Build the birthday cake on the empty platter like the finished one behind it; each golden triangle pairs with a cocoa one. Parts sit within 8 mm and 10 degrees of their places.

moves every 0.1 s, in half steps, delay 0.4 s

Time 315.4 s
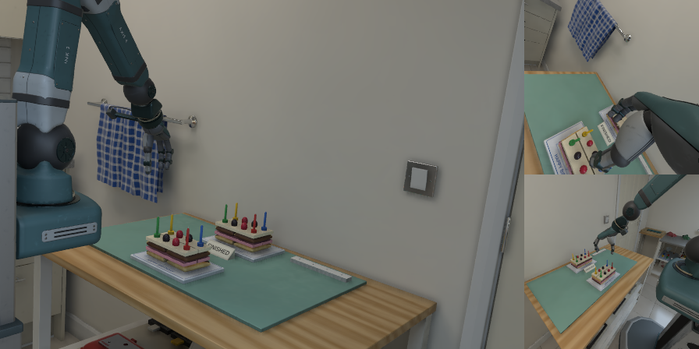C511 R436573610505600499533499594070t515504624i524589625m507589625e401464520

hold
hold
hold
hold
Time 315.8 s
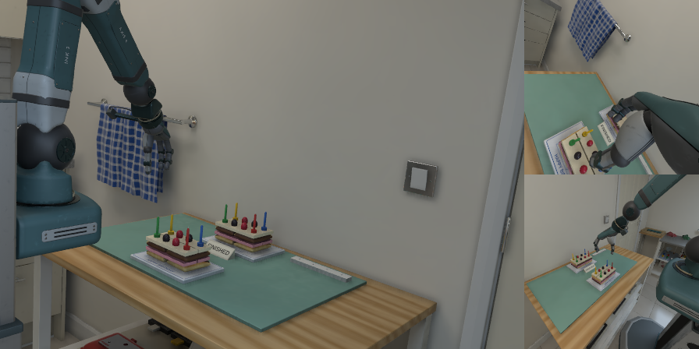C511 R436573610505600499533499594070t515504624i524589625m507589625e401464520

done
